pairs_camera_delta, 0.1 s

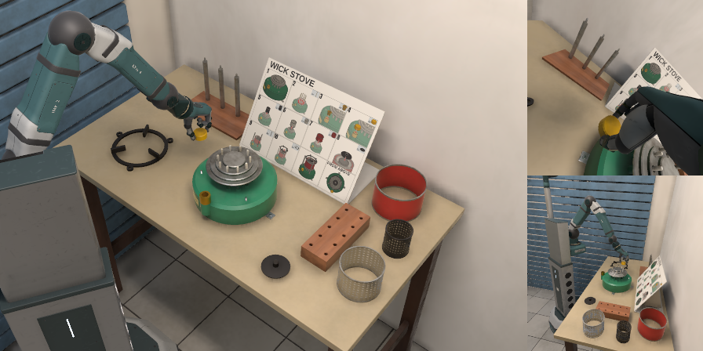R -191 -130 1964, 1 71 71, 74 -48 47, 22, tips 15 21 124, 15 72 125, 6 45 64. Base. Camera 1427, 0 -71 -70

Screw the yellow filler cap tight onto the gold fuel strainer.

position x=+1 y=+31 z=-53 rotation rx=-0.5 ry=+3.4 rz=+3.3 grip=-15 thumb thumb_x=+1 thumb_y=+13 thumb_z=-3 index index_x=+2 index_y=-11 index_z=-2 middle middle_x=+0 middle_y=+0 middle_z=+0 | base forward=+0 left=+0 turn_left=+0.0
